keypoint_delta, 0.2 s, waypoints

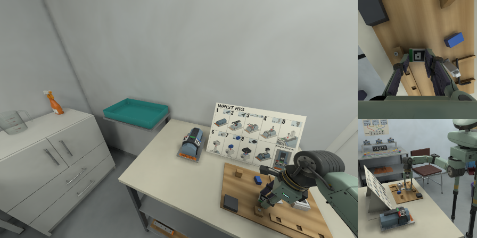R 344 513 228, -9 99 9, 66 -1 75, 37. Base. Camera 1357, 0 53 85, 100 0 0

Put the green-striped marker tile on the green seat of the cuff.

R487475510530500531482500473 B500500500
